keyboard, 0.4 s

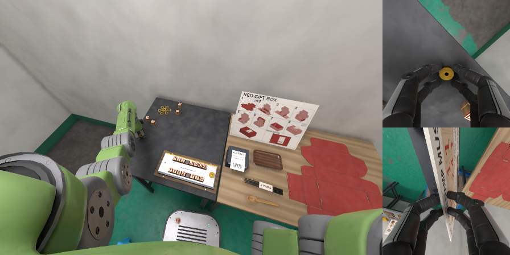R 657 423 -215, 34 93 -15, 0 16 99, 0, tips 19 -7 146, 18 7 146, -18 7 146, -18 -6 146. L -342 826 522, 0 100 0, -43 0 90, 19, tips 19 19 146, 18 -16 146, -18 -17 145, -18 17 146. Base. Head 8 55. Camera 1671, 0 82 57, 100 0 0

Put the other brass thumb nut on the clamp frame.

R> thumb -1 0 0 middle 1 0 1 L> f9 z5 thumb 0 2 0 index 0 -5 2 middle 0 -4 1 ring 0 5 1
